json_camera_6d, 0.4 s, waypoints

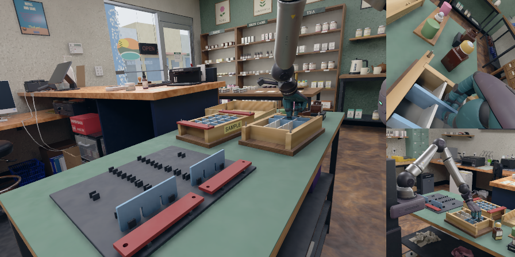R 411 -40 893, 11 95 28, 72 -27 64, 0, tips 15 40 124, 23 55 125, 6 55 125, -10 41 58, -20 39 55. Base. Camera 291, -8 -96 -26
{"arm": {"position": [0.411, -0.040, 0.893], "rotation": [-0.684, -0.129, 0.718, 0.720, -0.274, 0.637], "gripper": 0.000, "thumb": [0.015, 0.040, 0.124], "index": [0.023, 0.055, 0.125], "middle": [0.006, 0.055, 0.125], "ring": [-0.010, 0.041, 0.058], "little": [-0.020, 0.039, 0.055]}, "base": [0.000, 0.000, 0.000]}

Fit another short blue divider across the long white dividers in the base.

{"arm": {"position": [0.411, -0.037, 0.894], "rotation": [-0.684, -0.130, 0.717, 0.720, -0.274, 0.637], "gripper": 0.001, "thumb": [0.015, 0.043, 0.123], "index": [0.023, 0.053, 0.124], "middle": [0.006, 0.054, 0.124], "ring": [-0.010, 0.041, 0.058], "little": [-0.020, 0.039, 0.056]}, "base": [0.000, 0.000, 0.000]}
